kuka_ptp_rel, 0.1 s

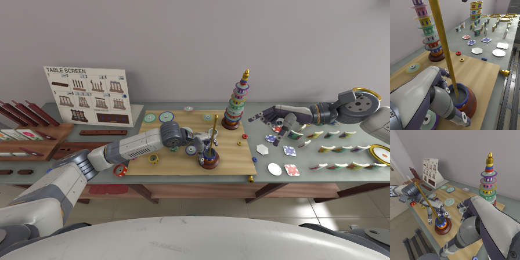R joints 26 87 -30 118 134 -50 -1, 404 -236 242, -35 66 -66, 89 46 -1, 72, tips 15 -12 123, 15 105 124, 7 44 75, -10 40 67, -21 39 60. L joints 45 31 -69 116 51 -55 46, 407 -64 72, -29 -37 -88, -78 62 0, 70, tips 15 11 123, 16 -104 124, 6 -43 74, -10 -40 66, -21 -39 60. Torso joints 675. Base. Head 0 52. Camera 125 0 600, 62 0 -79, 0 -100 0

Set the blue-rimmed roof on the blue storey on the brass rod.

L: PTP_REL {A1 0.81, A2 0.84, A3 0.50, A4 0.11, A5 1.67, A6 -0.07, A7 -0.73}
L: GRIP(44.8)
L: SET_thumb({thumb_x 0.4, thumb_y -1.4, thumb_z -1.6})
L: SET_index({index_x 0.3, index_y 3.0, index_z -4.1})
